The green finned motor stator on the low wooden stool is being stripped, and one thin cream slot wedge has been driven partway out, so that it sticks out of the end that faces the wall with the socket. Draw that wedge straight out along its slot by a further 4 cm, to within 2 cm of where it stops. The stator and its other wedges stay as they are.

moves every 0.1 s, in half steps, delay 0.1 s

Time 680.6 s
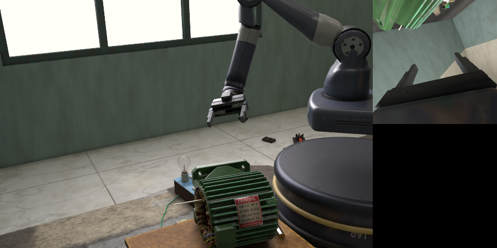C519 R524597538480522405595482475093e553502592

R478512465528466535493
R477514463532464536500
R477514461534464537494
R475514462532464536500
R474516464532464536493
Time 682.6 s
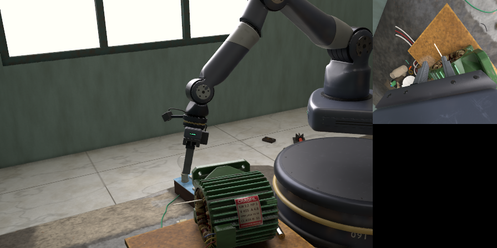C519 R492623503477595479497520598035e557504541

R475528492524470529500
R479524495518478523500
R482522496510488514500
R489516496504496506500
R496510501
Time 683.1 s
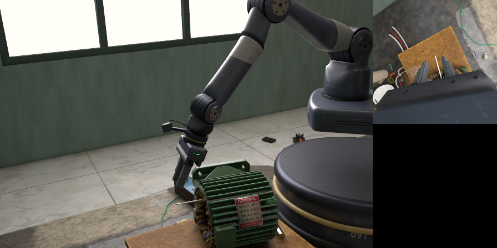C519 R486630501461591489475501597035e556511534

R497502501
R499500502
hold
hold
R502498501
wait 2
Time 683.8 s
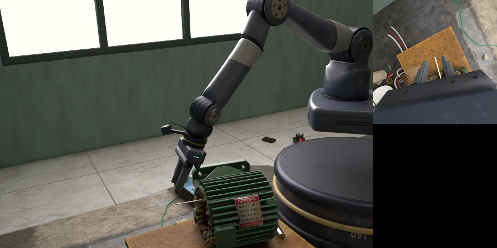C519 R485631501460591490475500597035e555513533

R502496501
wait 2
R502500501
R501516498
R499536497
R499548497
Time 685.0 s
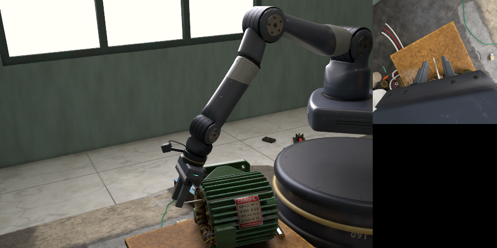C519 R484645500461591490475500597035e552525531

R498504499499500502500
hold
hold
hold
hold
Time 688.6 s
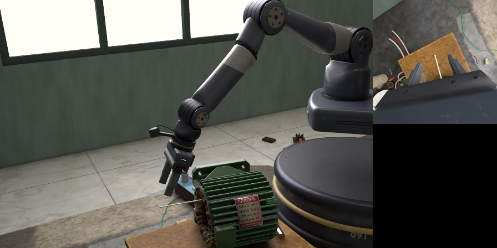C519 R478629498460591490475500597066e554517533

R508462503
R504482501
hold
hold
hold
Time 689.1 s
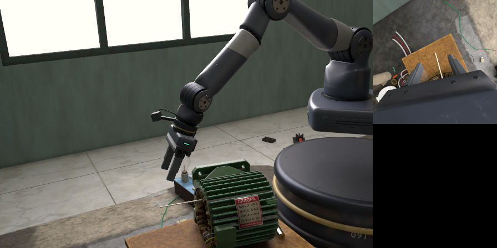C519 R479621499461591490475500597066e557509534

hold
hold
hold
hold
hold
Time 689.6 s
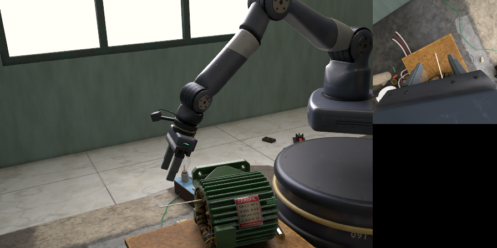C519 R479621499461591490475500597066e556509534

hold
hold
hold
hold
hold
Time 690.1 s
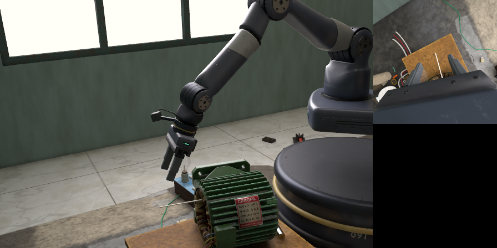C519 R479621499461591490475500597066e556509534

done
